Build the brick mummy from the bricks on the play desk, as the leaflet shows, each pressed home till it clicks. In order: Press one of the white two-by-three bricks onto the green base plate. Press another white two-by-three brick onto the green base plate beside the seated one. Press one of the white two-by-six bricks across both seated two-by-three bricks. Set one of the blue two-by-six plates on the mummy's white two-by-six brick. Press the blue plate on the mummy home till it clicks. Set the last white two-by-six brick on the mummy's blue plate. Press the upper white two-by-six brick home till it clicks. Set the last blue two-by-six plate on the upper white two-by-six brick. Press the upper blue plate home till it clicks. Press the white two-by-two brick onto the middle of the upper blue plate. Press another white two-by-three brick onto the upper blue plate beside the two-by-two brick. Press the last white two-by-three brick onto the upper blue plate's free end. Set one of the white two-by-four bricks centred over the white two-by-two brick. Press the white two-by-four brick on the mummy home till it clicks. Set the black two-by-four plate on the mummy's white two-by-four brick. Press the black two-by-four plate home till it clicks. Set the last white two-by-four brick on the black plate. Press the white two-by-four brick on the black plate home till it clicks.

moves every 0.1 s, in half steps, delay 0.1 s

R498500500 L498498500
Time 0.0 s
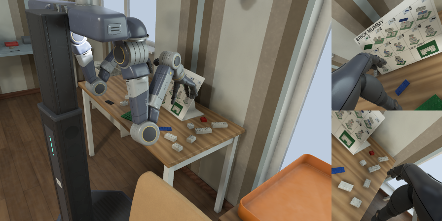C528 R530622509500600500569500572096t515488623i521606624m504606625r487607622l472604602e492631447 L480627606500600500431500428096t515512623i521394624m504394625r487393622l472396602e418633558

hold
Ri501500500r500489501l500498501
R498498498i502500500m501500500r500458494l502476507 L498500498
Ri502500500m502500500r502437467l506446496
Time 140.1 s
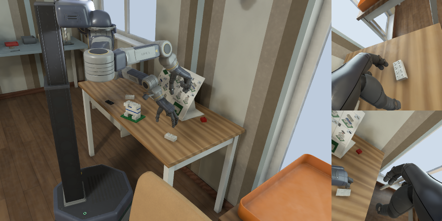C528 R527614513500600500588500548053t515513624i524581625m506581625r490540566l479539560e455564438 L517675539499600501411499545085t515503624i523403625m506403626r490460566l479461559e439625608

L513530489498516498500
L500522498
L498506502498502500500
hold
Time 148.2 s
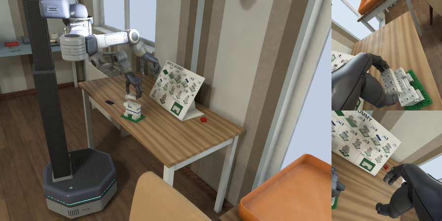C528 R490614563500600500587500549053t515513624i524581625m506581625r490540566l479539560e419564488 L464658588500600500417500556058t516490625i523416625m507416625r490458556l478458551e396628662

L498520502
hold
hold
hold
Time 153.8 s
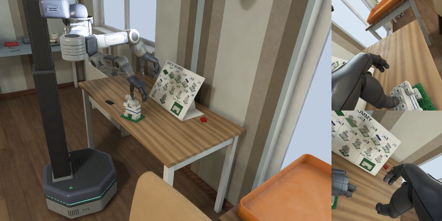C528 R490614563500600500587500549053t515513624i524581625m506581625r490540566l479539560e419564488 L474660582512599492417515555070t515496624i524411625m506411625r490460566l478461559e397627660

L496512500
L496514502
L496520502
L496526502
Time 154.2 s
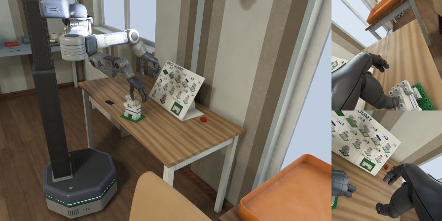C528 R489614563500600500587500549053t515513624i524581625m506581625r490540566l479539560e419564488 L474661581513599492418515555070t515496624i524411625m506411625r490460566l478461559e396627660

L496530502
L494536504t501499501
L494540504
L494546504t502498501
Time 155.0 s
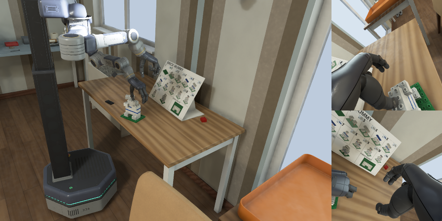C528 R489614563500600500587500549053t515513624i524581625m506581625r490540566l479539560e419564488 L474661581511599493418513555070t513496624i524411625m506411625r490460566l478461559e398626659

L494556506
Lt505497502
L494554506
L494544506
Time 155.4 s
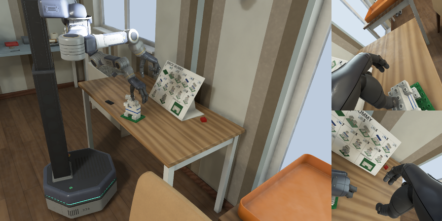C528 R489614563500600500587500549053t515513624i524581625m506581625r490540566l479539560e419564488 L474661581510599493417512555070t513496624i524411625m506411625r490460566l478461559e398626659

L494530506t506497501
L496518504
L496508502
L496500502e489504509
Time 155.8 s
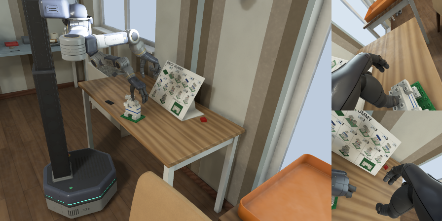C528 R490614563500600500587500549053t515513624i524581625m506581625r490540566l479539560e419564488 L474661582510599494417512555069t515495625i524411625m506411625r490460566l478461559e398627659

L496494500
L498488500
L496484500
L498480502498500498500t498501499
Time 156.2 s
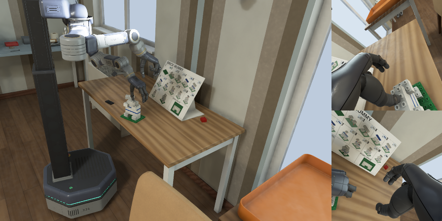C528 R490614563500600500587500549053t515513624i524581625m506581625r490540566l479539560e419564488 L474659581512599492418514555067t519493625i524411625m506411625r490460566l478461559e398627660

L498478502t496502499
L498474502
L498472500
L498482500
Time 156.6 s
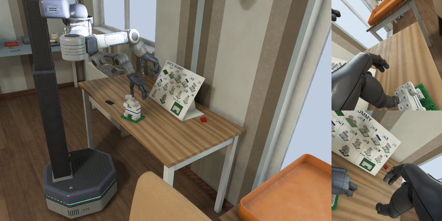C528 R490614563500600500587500549053t515513624i524581625m506581625r490540566l479539560e419564488 L474654582513599492418515555069t516495624i524411625m506411625r490460566l478461559e398626660

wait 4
Lt500501500i500499500m500501500
Lt500504501i498495501m499513496
Lt500510500i495489500m499534480
Lt500514499i494487499m500540462
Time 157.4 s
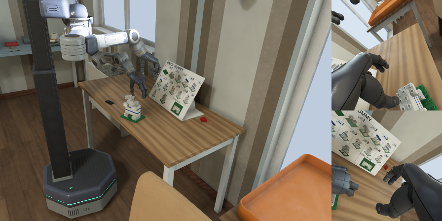C528 R490614563500600500587500549053t515513624i524581625m506581625r490540566l479539560e419564488 L474653581512599492418515555069t515496625i523409626m506415625r490460566l478461559e399626660

Lt500513498i494490498m501529459
Li496495498
hold
Lm500501494
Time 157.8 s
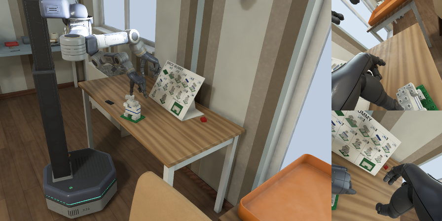C528 R490614563500600500587500549053t515513624i524581625m506581625r490540566l479539560e419564488 L474653581512599492418515555071t515512623i516395624m506456581r490460566l478461559e399626660

Lm500500495
hold
hold
hold
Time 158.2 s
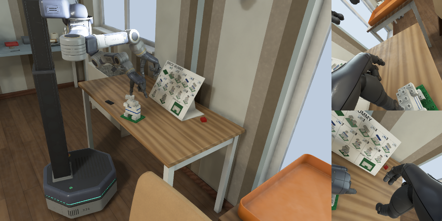C528 R490614563500600500587500549053t515513624i524581625m506581625r490540566l479539560e419564488 L474653581512599492418515555072t515513623i515395623m506456574r490460566l478461559e399626660

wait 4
L496502528500508500500t500492502i500515502
L492508558500520502500t500488501i500519496
L491520590502534502500t500489501i500517494
L489530612504546502500t500490499i500513483
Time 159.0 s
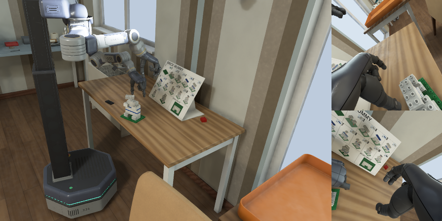C528 R490614563500600500587500549053t515513624i524581625m506581625r490540566l479539560e419564488 L473655589511599491424514563054t515503625i515412623m506456574r490460566l478461559e396627664

L488534624504556504500t500490494i501510487
L485534623504564504500t500488486i500503492
L471536614504568502500t500489484i500502498
L454538603506568502500t500492490i500500499
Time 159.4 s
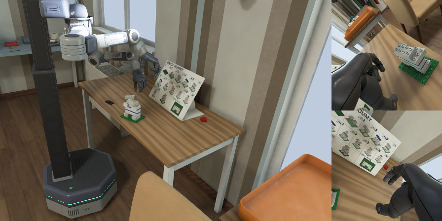C528 R490614563500600500587500549053t515513624i524581625m506581625r490540566l479539560e418564488 L470662616505599491457511589035t516489615i516422608m506456574r490460566l478461559e390628675

L431540586506568502500t500496503i501507498m500500499r500500499l501500499
L412540567508568502500t500502502i500501499m500500501r500499500l501500500
L393540546508570500500t500498498i500502499m500501500e473504516
L382538527508568500500t501490493i501507498m500500498r500499498l500500499
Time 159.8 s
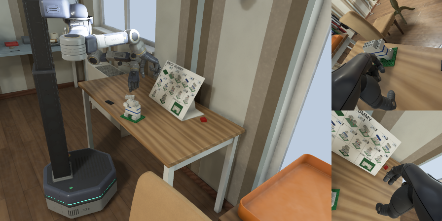C528 R490614563500600500587500549053t515513624i524581625m506581625r490540566l479539560e418564487 L454671632501600494505506600029t516485612i516426607m506456574r490460566l479461559e386628681

L375538514508566500500t500499497i500499501m500499500r499500500l500500501
L375538508508562500500t500498499i500502500m500500499r500500499l500500499
L385536505506552500500t500504499i499494501m500500501r500501501l500500501
L404534504504540500500
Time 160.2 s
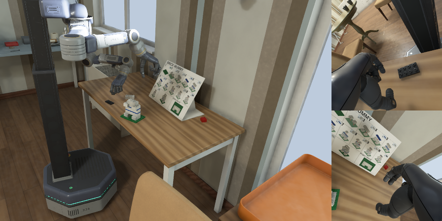C528 R490614563500600500587500549053t515513624i524581625m506581625r490540566l479539560e418564487 L428679635500600498550502587024t516480608i517428607m506456573r490459565l479461559e374632679

L438536504504526500500m500500501
L470536502504516500500i500499501
L486524503
hold
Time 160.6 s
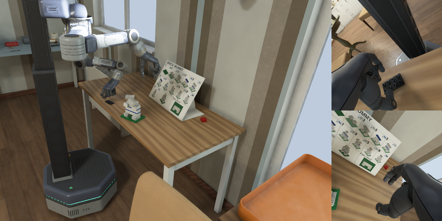C528 R490614563500600500587500549053t515513624i524581625m506581625r490540566l479539560e419564488 L417687635501600499564500577027t516482606i516424607m506456574r490460566l479461560e364634672

hold
hold
L500512494502502500500
L505524490
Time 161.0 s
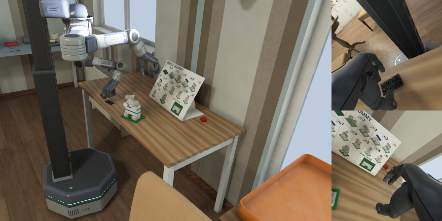C528 R490614563500600500587500549053t515513624i524581625m506581625r490540566l479539560e419564488 L417687635500600500564500576027t516482606i516424608m506456574r490460566l479461560e364635672

L502528494
L500528498
L498524500500500500500
L498516502
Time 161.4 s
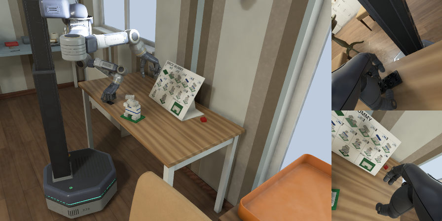C528 R490614563500600500587500549053t515513624i524581625m506581625r490540566l479539560e419564488 L418694634500600501565500576027t516482606i516424608m506456574r490460566l479461560e367634673

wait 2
L498500500
hold
Lt500496500i500504500
Lt501488500i501512500
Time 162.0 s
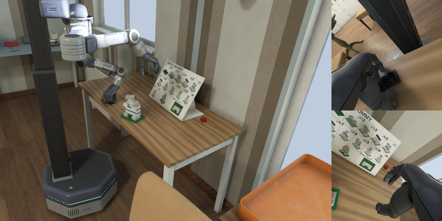C528 R490614563500600500587500549053t515513624i524581625m506581625r490540566l479539560e419564488 L418695634500600501565500576027t516482606i516424608m506456574r490460566l479461560e367634674

Li501512500
Li501505500
Lt500501500i500501499
Lt500503498i501504497m500500499r500499499l500500499
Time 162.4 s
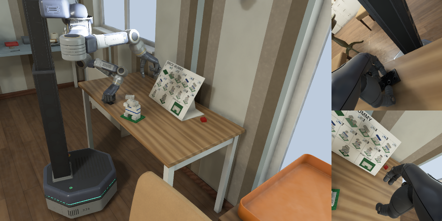C528 R490614563500600500587500549053t515513624i524581625m506581625r490540566l479539560e419564488 L418695634500600501565500576015t517474607i517432609m506456574r490460566l479461560e367634673

Lt500500498i501508497m500500497r500500497l500500497
Lt500497498i501507497l501500497
Lt500493498i501507498m500500497r500500497
Lt500492497i501509497m500500497r500500497l501499498
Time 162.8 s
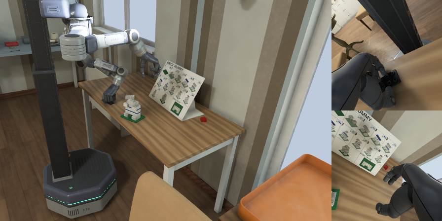C528 R490614563500600500587500549053t515513624i524581625m506581625r490540566l479539560e419564488 L418695634500600501565500576016t517476607i517434607m506456571r490460563l479461557e367634673

Lt500493497m500500497l500500498
Lt500494497m500500497r500500497l500500498
Lm500500497r500500497l500500498
L498496502
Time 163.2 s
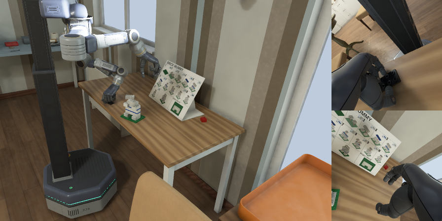C528 R490614563500600500587500549053t515513624i524581625m506581625r490540566l479539560e419564488 L418695634500600501565500576016t517476607i517434608m506456568r490460560l479460554e367634674

L498472502m500500497r500499498l500499498e500500506
L502446496e505498510
L524432473500498500500
L549428449500496500500i502510496m500499498r499499499l500499499
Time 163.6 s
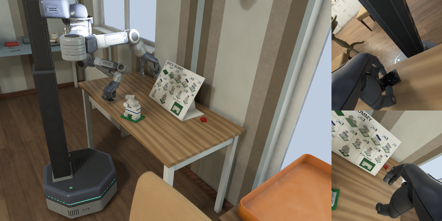C528 R490614563500600500587500549053t515513624i524581625m506581625r490540566l479539560e419564488 L419687633500600501565500576015t517475607i517433608m506456564r490459558l478459552e367634674

L568432432500496500500
L575436422498494500500
L577438419498492500500r500499499l500500499
L577440419498492500500
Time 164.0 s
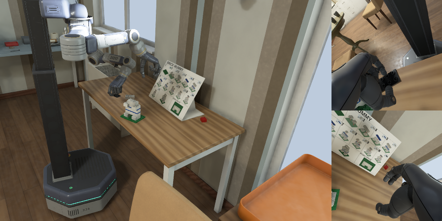C528 R490614563500600500587500549053t515513624i524581625m506581625r490540566l479539560e419564488 L434672618499600501562500578016t517475607i518434608m506455563r490459557l478458552e388628679

L577440421498492498500
L577440421498492498500
L577444421498494498500
L575454422498494498500
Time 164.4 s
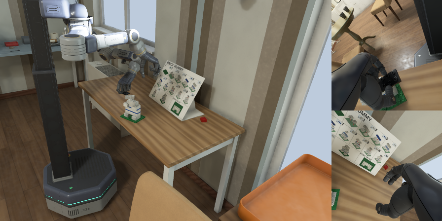C528 R490614563500600500587500549053t515513624i524581625m506581625r490540566l479539560e418564488 L451660600499600501558500581016t517475607i518434608m506455563r490458556l478458551e410617670

L560484438
L543516457498496498500
L521538479
L506540496500498498500
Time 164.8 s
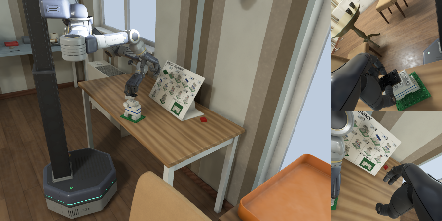C528 R490614563500600500587500549053t515513624i524581625m506581625r490540566l479539560e418564488 L463658587500600500556500583016t517475607i518434608m506455563r490458556l478458551e422606656

L498526504
hold
hold
L498500502
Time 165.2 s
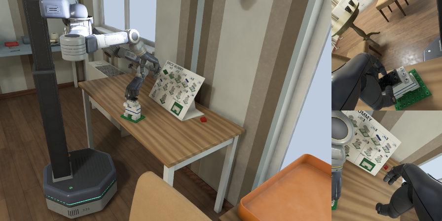C528 R490614563500600500587500549053t515513624i524581625m506581625r490540566l479539560e418564488 L464663587500600500555500583016t517475607i518434608m506455563r490458556l478458551e421606654

hold
L498500502500500502500
L500504500500502506500
L502506496498502508500
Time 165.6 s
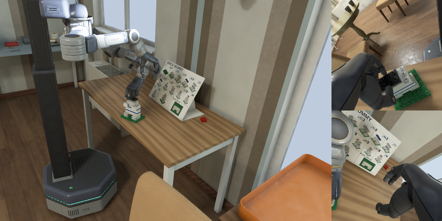C528 R490614563500600500587500549053t515513624i524581625m506581625r490540566l479539560e418564488 L464663587499600500555500583016t517475607i518434608m506455563r490458556l478458551e421606653

L500508498498502506500
L498508500
L496506500500500500500
L496504500
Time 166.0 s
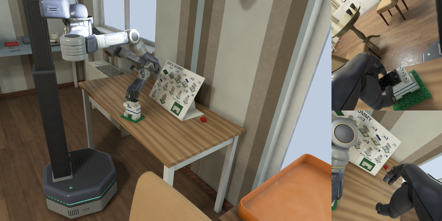C528 R490614563500600500587500549053t515513624i524581625m506581625r490540566l479539560e418564488 L464665587495600499556503583016t518475607i518433608m506455563r490458556l478458551e423603649

hold
L496504500
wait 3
L496502500
hold
L496504498
hold
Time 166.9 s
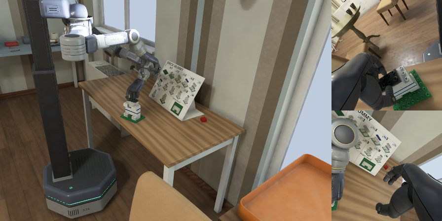C528 R490614563500600500587500549053t515513624i524581625m506581625r490540566l479539560e418564488 L464665586495600499556503583016t518475607i518433608m506455563r490458556l478458551e423603649

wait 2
L498502502t499497499i500505498
L498500502t499500500i500501500
L498498502t500502500i500499500
Lt500504500i500497500
Lt500505500i500495500
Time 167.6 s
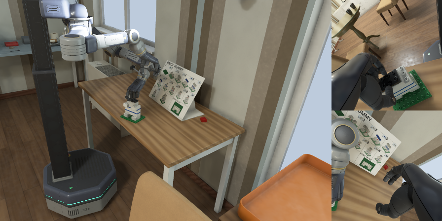C528 R490614563500600500587500549053t515513624i524581625m506581625r490540566l479539560e418564488 L464665586495600499556503583017t517476607i518433608m506455563r490458556l478458551e423603649

Lt499505500i499492500m500501503r500501502l500501501
L496490502t499502499i499495499m500501506r500503503l501503503
L496482500t499500500r500501506l501502505
L498474500m500500506r500501504e508490506
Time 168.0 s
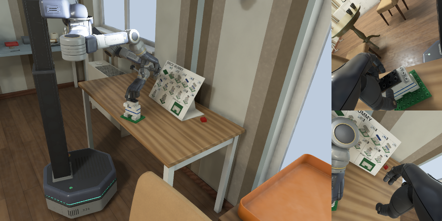C528 R490614563500600500587500549053t515513624i524581625m506581625r490540566l479539560e418564488 L464664586495600499556503583025t517481606i517426608m506456567r490460558l478461553e423603649

L498470502m500500506r500500503
L498470502r500500502l500500502
L496476502r500500502
L496486502m500500501r500500502l500500502
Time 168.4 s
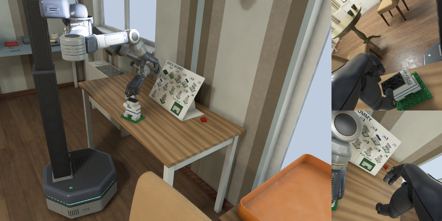C528 R490614563500600500587500549053t515513624i524581625m506581625r490540566l479539560e418564488 L464658586495600499556503583025t516481607i516426608m506457573r490460563l478461557e424602651

Lr500500502
Lr500500502l501500502
Lr500500502
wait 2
Lt500501501i500499502m500500501
Lt501505508i500493510m499499512
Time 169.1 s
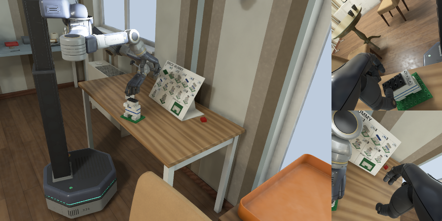C528 R490614563500600500587500549053t515513624i524581625m506581625r490540566l479539560e418564488 L464657586495600499556503583025t516481607i516426608m506457574r490460566l479461559e424602652

Lt501514515i501481516m499489532
Lt499524515i505474513m499461546
Lt498524508i507479506m501441537
Lt501517502i504492502m501456519
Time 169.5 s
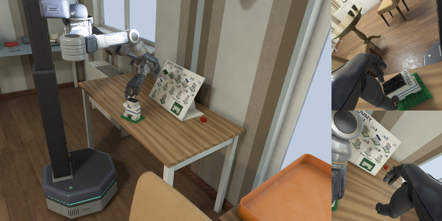C528 R490614563500600500587500549053t515513624i524581625m506581625r490540566l479539560e418564488 L464657586495600499556503583067t516500623i519401624m505435617r490460566l479461559e424602652

Lt500507499i503497500m501475502
Lt499503499i502498499m501489499
hold
Lt499500500i501500500m500501500
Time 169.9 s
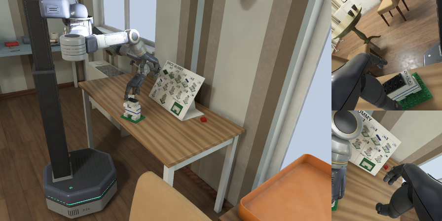C528 R490614563500600500587500549053t515513624i524581625m506581625r490540566l479539560e418564488 L464657586495600499556503583096t516511623i523397625m506396625r490460566l479461559e424602652

L494496498t500490501i500508500m500513500
L491496491496500502500i500510500
L485494483492500504500t500491501m500505500
L479494477490500503500t500495500m500502500
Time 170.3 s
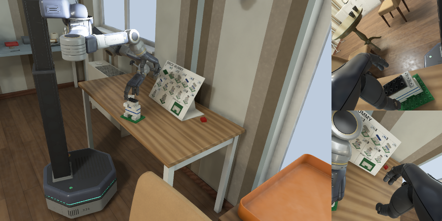C528 R490614563500600500587500549053t515513624i524581625m506581625r490540566l479539560e418564488 L463657585494600497556505583081t515502624i524407626m507407625r490460566l479461559e424602652

L478492473488500505500t500494501i500499500m500503500
L476492472486500505500t500498500i500499500m500502500
L477494477488500503500i500500499
L485496483492500504500i500501500
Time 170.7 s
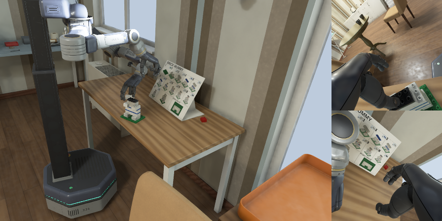C528 R490614563500600500587500549053t515513624i524581625m506581625r490540566l479539560e418564488 L458655578491599488556515582075t515498625i524407626m506408625r490460566l479461559e422605651

L491498491494500502500
L494498498
hold
hold
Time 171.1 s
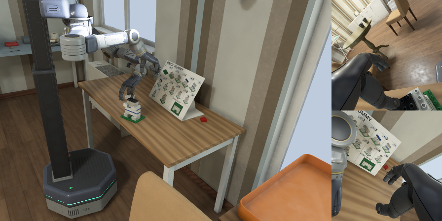C528 R490614563500600500587500549053t515513624i524581625m506581625r490540566l479539560e418564488 L457655576490598485556518581075t515498624i524408626m506408625r490460566l479461559e421606651

L498500502
L498506502
L500512502
L498514502
L496512502
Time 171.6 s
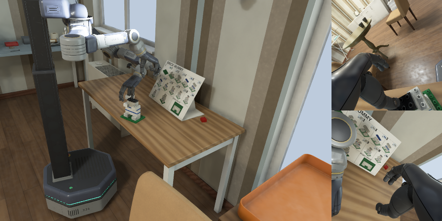C528 R490614563500600500587500549053t515513624i524581625m506581625r490540566l479539560e418564488 L457657576490598485556518581075t515498624i524408626m506408625r490460566l479461559e421606650

L494512502
L492514502
L492520502
L492526502
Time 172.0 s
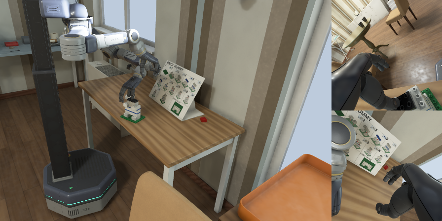C528 R489614563500600500587500549053t515513624i524581625m506581625r490540566l479539560e418564488 L457658576490598485556518581076t515499624i524408626m506408625r490460566l479461559e420606650

L492530504
L490534503
L490536503t501498501
L488542505
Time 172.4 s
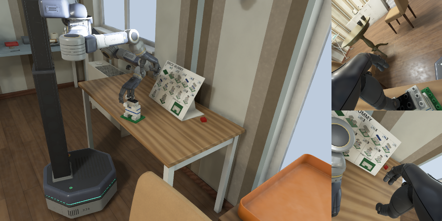C528 R489614563500600500587500549053t515513624i524581625m506581625r490540566l479539560e419564488 L457659576492599486556516581077t515500624i524408626m506408625r490460566l479461559e420607650

L488546507
L488552507
L488552507t501496502
Lt500495502
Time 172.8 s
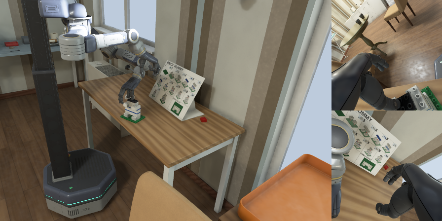C528 R489614563500600500587500549053t515513624i524581625m506581625r490540566l479539560e419564488 L457659575494599488556514582079t515502624i524408626m506408625r490460566l479461559e420607649

Lt500493502
hold
L491548513t500491501
L493538514t500490501
